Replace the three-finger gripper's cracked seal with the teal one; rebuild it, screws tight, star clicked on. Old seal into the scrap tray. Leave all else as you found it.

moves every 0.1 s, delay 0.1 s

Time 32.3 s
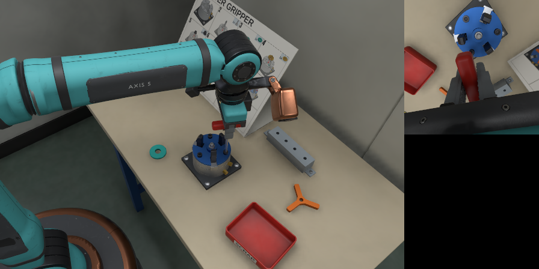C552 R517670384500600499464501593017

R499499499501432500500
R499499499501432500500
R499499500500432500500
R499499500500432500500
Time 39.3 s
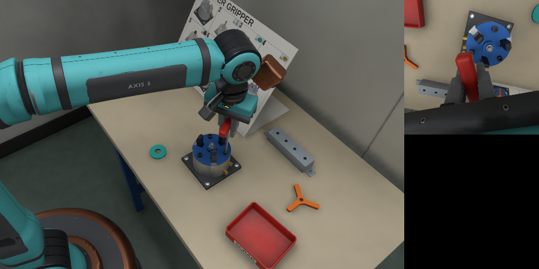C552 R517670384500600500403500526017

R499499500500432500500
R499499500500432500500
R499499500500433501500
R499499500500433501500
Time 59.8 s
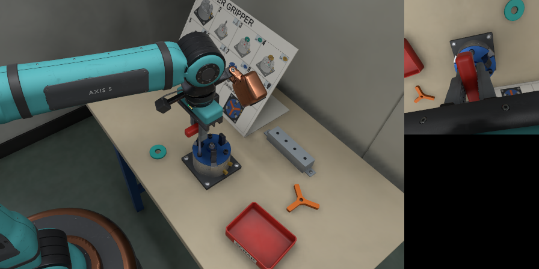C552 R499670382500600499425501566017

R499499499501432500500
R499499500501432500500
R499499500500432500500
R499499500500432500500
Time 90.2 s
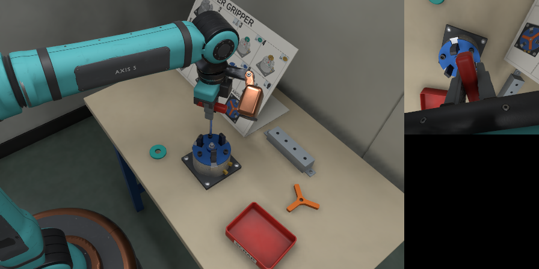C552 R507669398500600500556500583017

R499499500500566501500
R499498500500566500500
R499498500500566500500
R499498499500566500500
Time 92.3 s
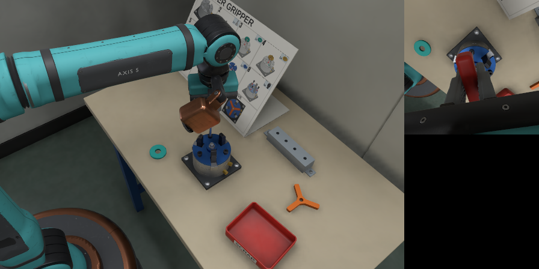C552 R507670398499600500594501533017

R499499499500432499500
R499499499501432499500
R499499499501432499500
R499499500500432499500
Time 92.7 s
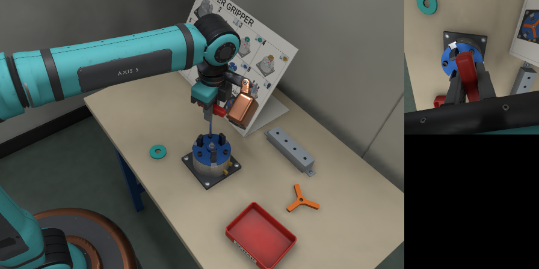C552 R507670398499600500539500592017

R500499500500432499500
R500499500500432499500
R500499499501432499500
R500499499501432499500
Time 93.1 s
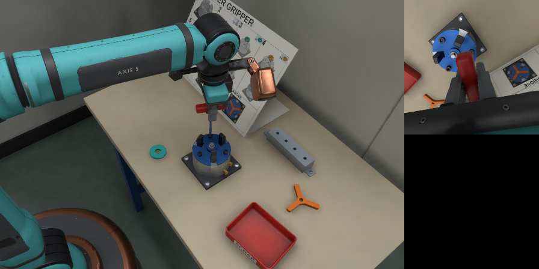C552 R507670398499600499458500591017

R500499500501432499500
R500499500501432499500
R499499500501432499500
R499499500501432499500
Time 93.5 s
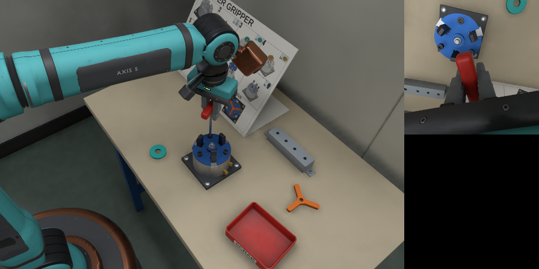C552 R507670398500600500405500530017

R500499500501433500500
R500499500500433500500
R500499500500432500500
R499499500501432500500
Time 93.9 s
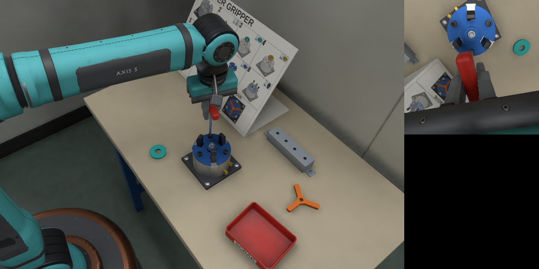C552 R507670398500600500413500451017

R499499499501432500500
R500499499500432500500
R500499500500432500500
R500499500500434500500
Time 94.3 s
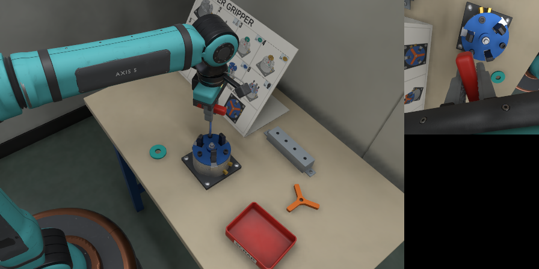C552 R507670398500600500478500402017

R499497500500453500500
R499494500500479499500
R499492500500514499500
R499492500500541499500
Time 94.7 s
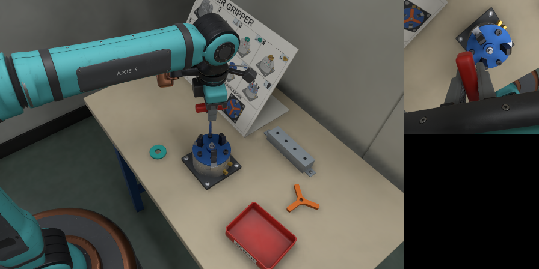C552 R507669398500600500513500401017

R499496499500559500500
R499498499501564500500
R500499499501565500500
R499499500501565500500
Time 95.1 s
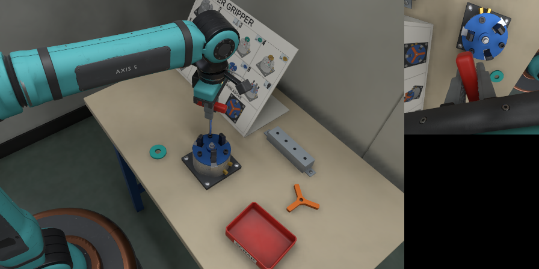C552 R507668398500600500443500418017

R499499500500566500500
R499498500500566500500
R499498499500566499500
R499498499500566499500
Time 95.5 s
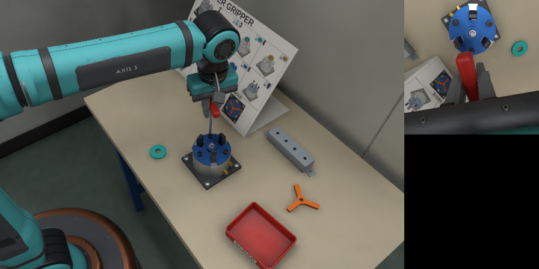C552 R507668398500600500401500485017

R499499499500566499500
R499499500500566500500
R499499500500566500500
R499499500500566500500
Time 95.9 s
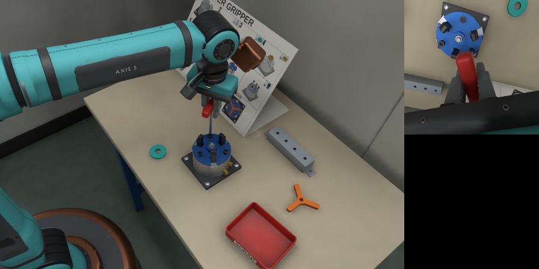C552 R507668398500600500421500561017

R499499499500565500500
R499499499500565500500
R499498499500566500500
R499498500499566500500
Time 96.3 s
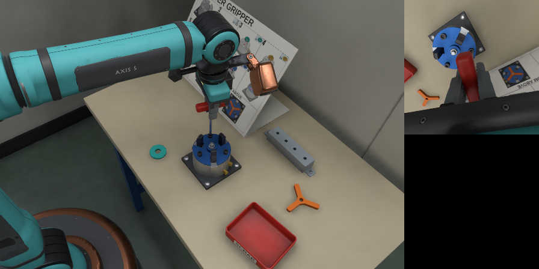C552 R507668398500600501489499599017

R499499500499566500500
R499499500500566500500
R499499499500566500500
R499498499500566501500
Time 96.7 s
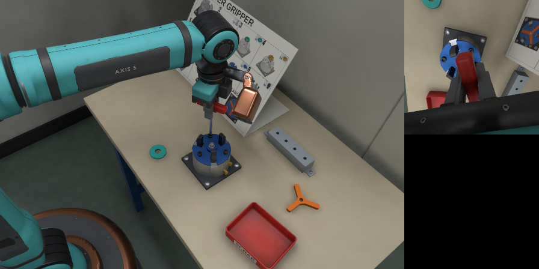C552 R507668398501600500564499577017

R499499500500565501500
R500499500500565501500
R499499500500566500500
R499499499500566500500
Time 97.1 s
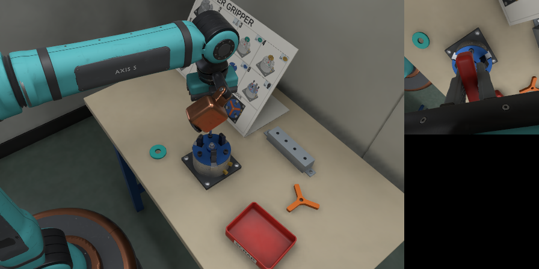C552 R507668398500600500600500508017

R499499500500556500500
R499498500501535501500
hold
hold
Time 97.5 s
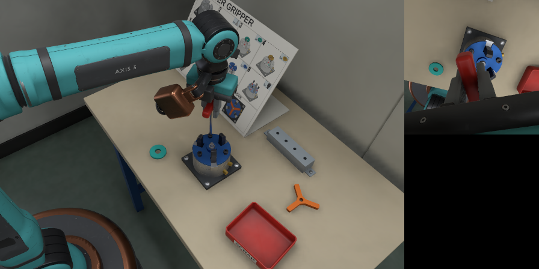C552 R507668398500600500591500458017

R499499499500500500500
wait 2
R499500499
R499502499
R499504499
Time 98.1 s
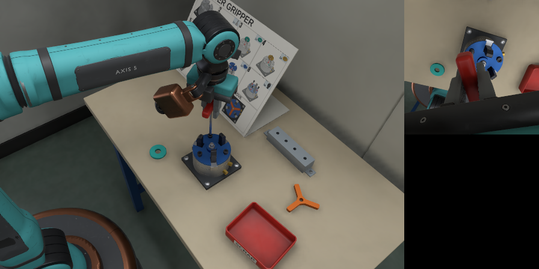C552 R507669398500600500591500458017

R499505499500497500500
R499503499500490500500
R499501499500476500500
R499499499500458500500
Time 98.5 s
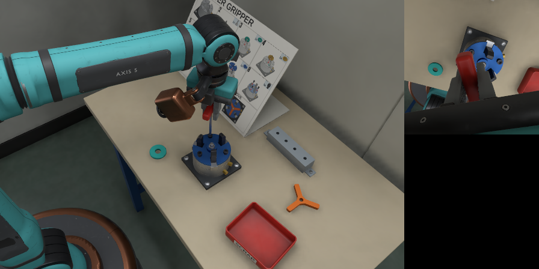C552 R507670398500600501595501469017

R499499499499443499500
R499499499499435499500
R499499499499433499500
R500499499499432499500
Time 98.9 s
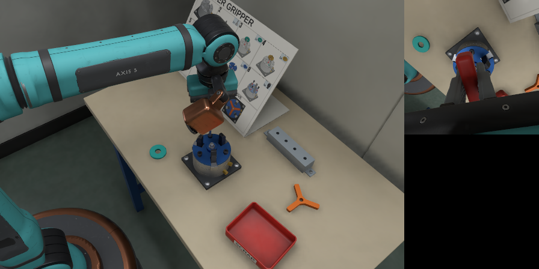C552 R507670398500600500591500541017

R500499499499432499500
R499499499500432499500
R499499499500432499500
R499499499500432499500
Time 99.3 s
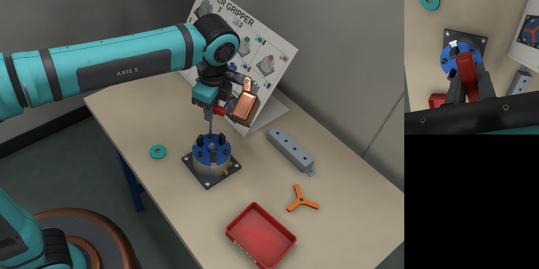C552 R507670398500600500532500595017

R500499499500432499500
R500499499500432500500
R500499499500432499500
R499499499500432499500
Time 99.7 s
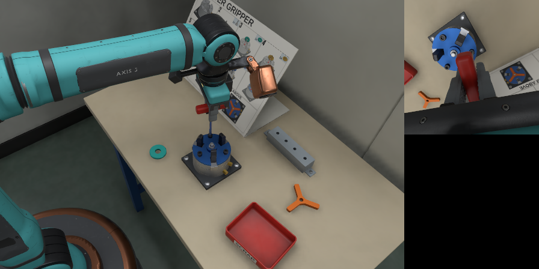C552 R507670398499600500451500587017

R499499499500432499500
R499499499500432499500
R499499500500432500500
R499499499500432500500
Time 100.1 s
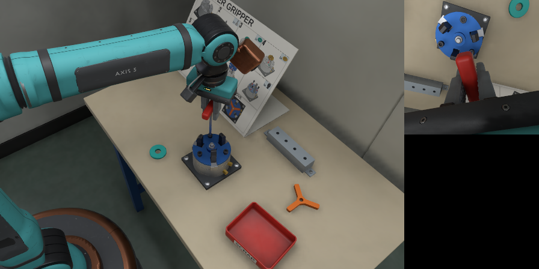C552 R507670398500600500403500523017

R500499499500432500500
R500499499500432500500
R499499499499432500500
R499499500499432500500
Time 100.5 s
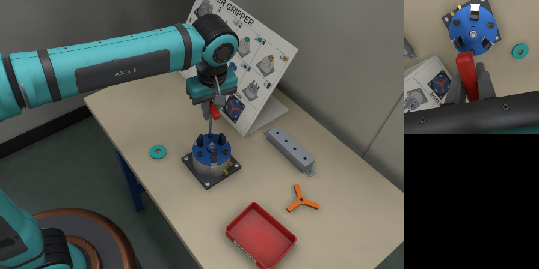C552 R507670398500600501418500443017

R499499499499432500500
R500499499500432500500
R500499499500432500500
R499498499499440500500
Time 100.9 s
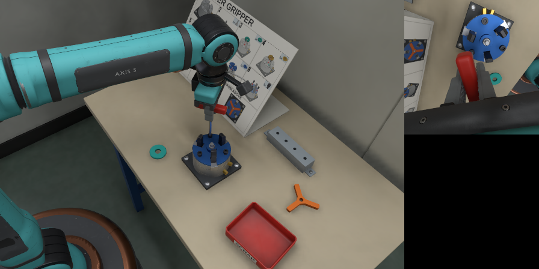C552 R507670398500600501487501401017

R499496499
R499493499499493500500
R499492499500526500500
R499494499500549500500
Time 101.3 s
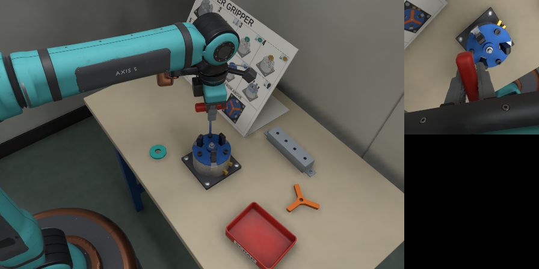C552 R507668398500600500507500400017

R499497500500562500500
R499498500500565500500
R499499500500565500500
R499499500500565499500
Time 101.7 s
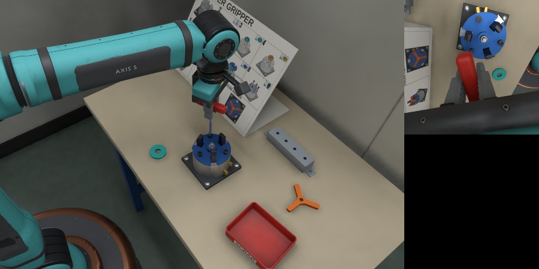C552 R507668398499600500436499423017

R500499500500566499500
R499498500500566499500
R499498499501566499500
R499499499501566499500
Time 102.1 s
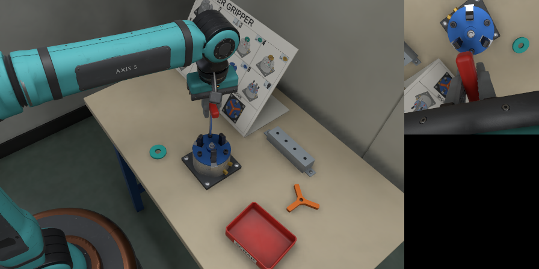C552 R507668398500600500400500493017

R499499499500566499500
R499499500500566500500
R499499500500565500500
R499499499500565500500
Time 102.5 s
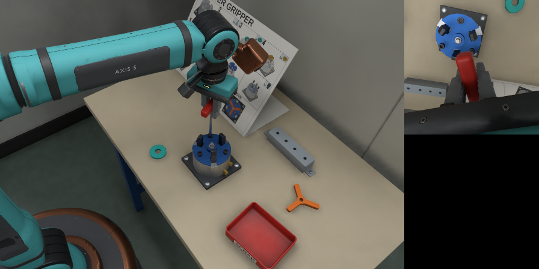C552 R507668398500600500426500567017

R499499499500566500500
R499498499500566500500
R499498500500566500500
R499498500499566500500
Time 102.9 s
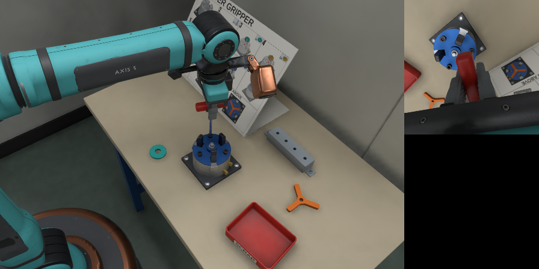C552 R507668398500600501497499600017

R499499500499566500500
R499499499500566500500
R499499499500565500500
R499499499500565501500
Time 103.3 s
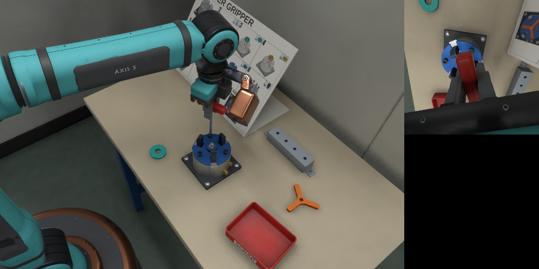C552 R507668398501600500570499572017

R499499500500566501500
R499499500500566501500
R499498500500566500500
R499498500500564500500
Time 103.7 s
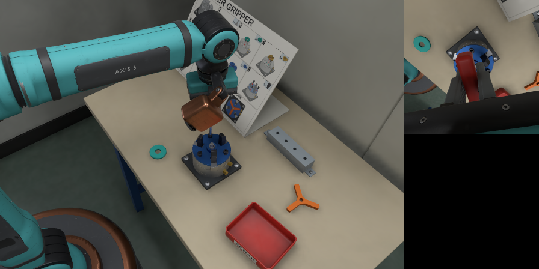C552 R507668398500600500600500499017

R500499500500548500500
hold
R499499499
R499498499501501500500
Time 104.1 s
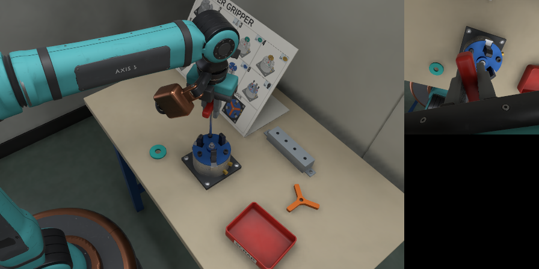C552 R507668398500600500591500459017

hold
R499499500500501500500
hold
hold
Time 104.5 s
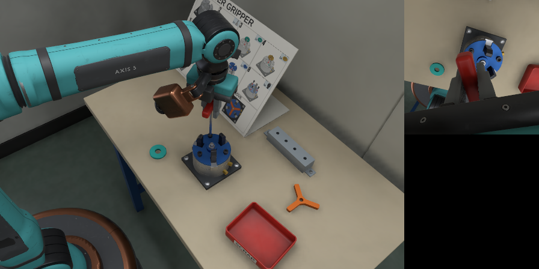C552 R507668398500600500591500458017

hold
R499501500
R499503500
R499505500500499500500
R499504499500493500500
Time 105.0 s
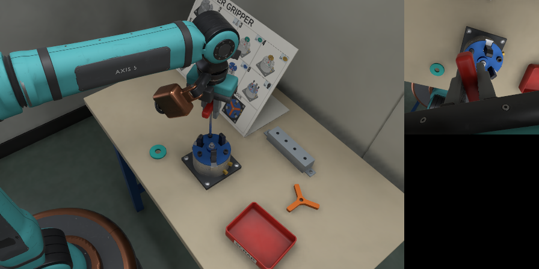C552 R507669398500600500591500458017

R499502499500483500500
R499499499500465500500
R499499500500448500500
R499499500500437500500
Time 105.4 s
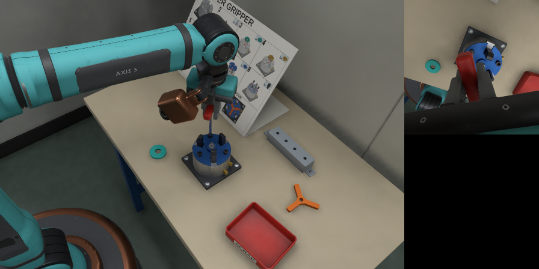C552 R507670398500600500599500483017

R499499500500433500500
R499499499500432499500
R499499499500432499500
R499499499500432499500
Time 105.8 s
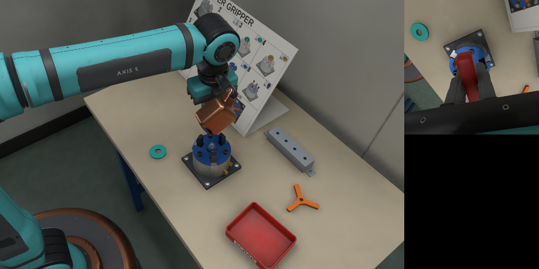C552 R507670398499600500580501560017

R499499499500432500500
R499499500500432500500
R499499500500432499500
R499499499500432499500
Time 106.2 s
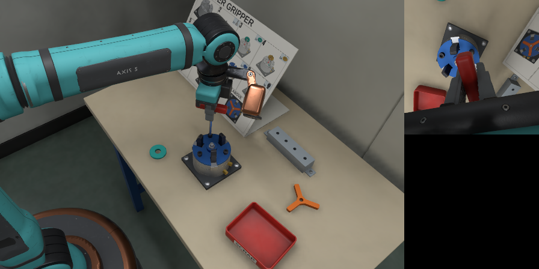C552 R507670398499600500509500600017

R499499499501432500500
R499499499500432500500
R499499500500432500500
R499499500500432500500
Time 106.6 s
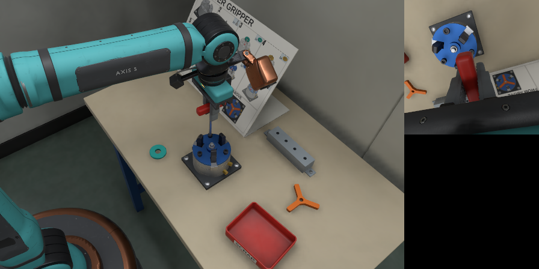C552 R507670398500600500433500574017

R499499499500432500500
R500499499501432500500
R499499499501432500500
R500499500500432500500
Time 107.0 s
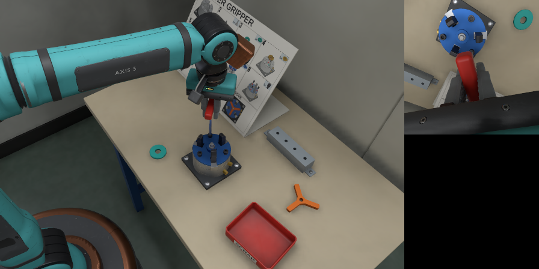C552 R507670398501600500400501500017

R499499500500432500500
R499499500500432500500
R499499500500432500500
R499499500500432500500
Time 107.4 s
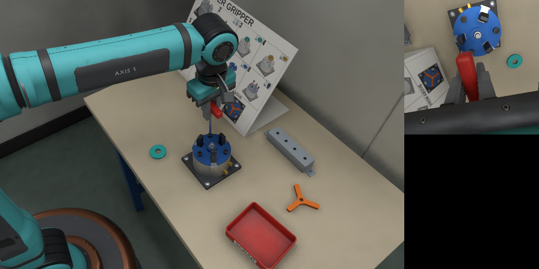C552 R507670398501600500433501426017

R500499500500432500500
R500499500500434500500
R499497500500453500500
R499494500500480500500
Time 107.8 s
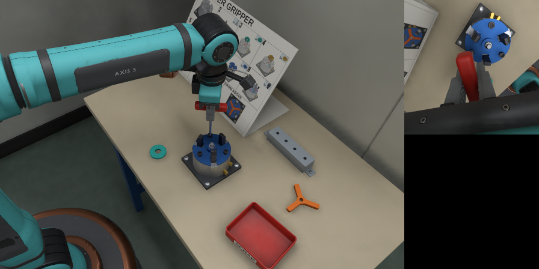C552 R507670398500600501508501400017

R499492500500515500500
R499493500500541500500
R499496500500558500500
R499498499500564500500
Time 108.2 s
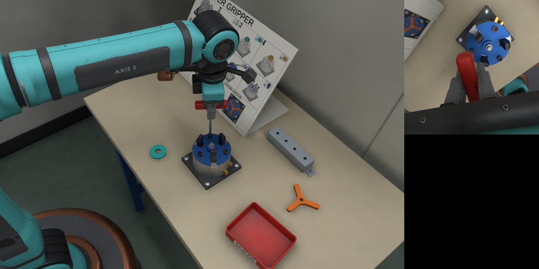C552 R507668398500600500488500401017

R499498499501565500500
R499499499501566500500
R499499500501566499500
R500499500500566499500
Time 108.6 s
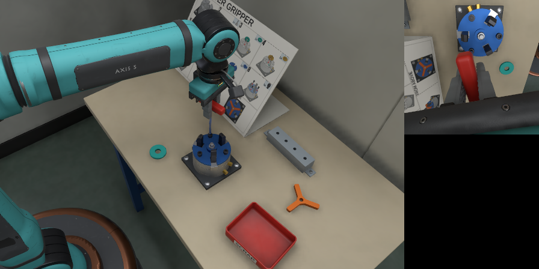C552 R507668398500600500421500439017

R499498500500566500500
R499498499500566500500
R499499499500566500500
R499499499500565499500
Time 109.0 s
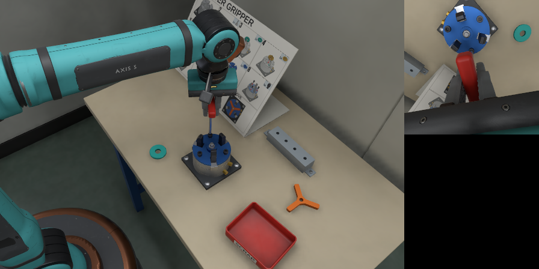C552 R507668398500600500401500515017

R499499500500565499500
R499498500500566500500
R499498499500566500500
R499499499500566500500
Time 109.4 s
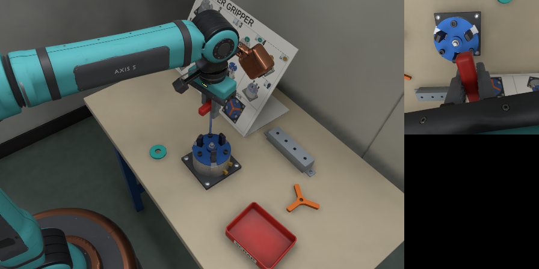C552 R507668398500600501442500582017

R499499499500566500500
R499499500500566500500
R499499500500566501500
R499499500499565501500
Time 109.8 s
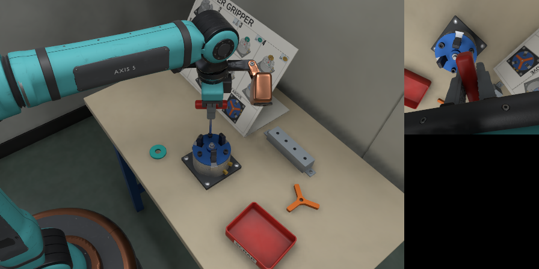C552 R507668398500600501519499598017

R499499499499565501500
R499498499499566500500
R499498499500566500500
R499498500500566500500
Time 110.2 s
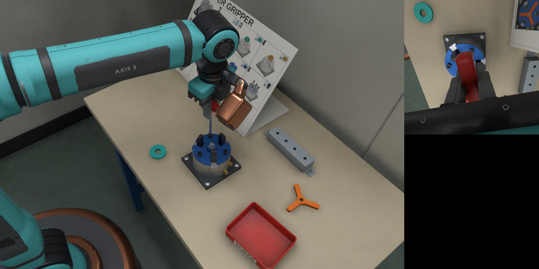C552 R507668398500600500584500554017

R499499500501566501500
R499499500501566501500
R499499500500555500500
R499499499500534500500
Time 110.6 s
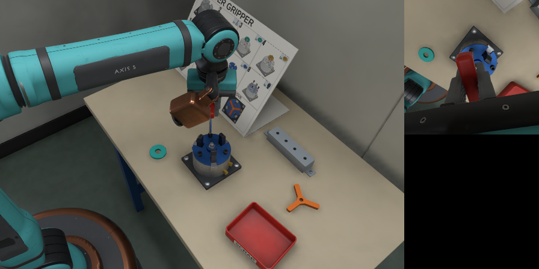C552 R507668398500600500597500477017

hold
hold
hold
hold
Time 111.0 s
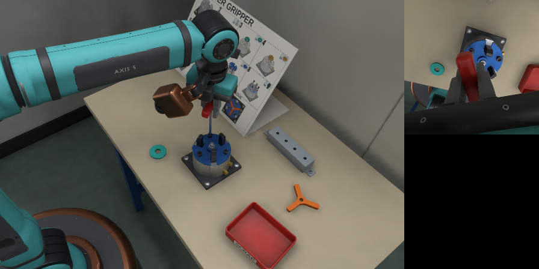C552 R507668398500600500591500458017

R499499500500501500500
R499501500
R499503500
R499505500500499500500
R499504499500492500500
